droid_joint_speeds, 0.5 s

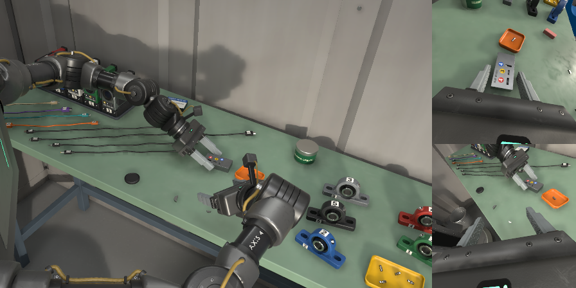R joints 78 14 -69 65 -68 29 -141, 580 38 980, -23 81 -54, 96 27 -1, 90. L joints 51 55 -62 101 -30 -15 -106, 636 262 878, 66 -50 -56, -60 -80 1, 56. Torso joints 703. Camera 304 -670 1728, 26 73 -62, 96 -29 7

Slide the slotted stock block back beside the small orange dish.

[0.00, 0.00, 0.00, 0.00, 0.00, 0.00, 0.00, 0.18, 0.07, 0.12, 0.05, 0.17, -0.12, -0.01, 0.14, 0.32, 0.000]
